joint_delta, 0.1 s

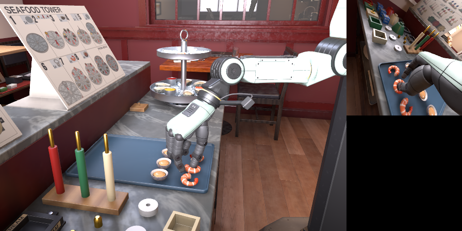R joints 15 6 87 10 -56 -17, 615 -89 28, 2 0 -100, 100 -1 2, 7, tips 19 38 149, 21 74 150, 8 53 90, -13 49 79. Torso joints 782. Base. Camera 959 430 404, -47 -81 -36, -86 50 0

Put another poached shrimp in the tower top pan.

R500500493501508498499t500500500i500500500m500500500r500500500 B500500500
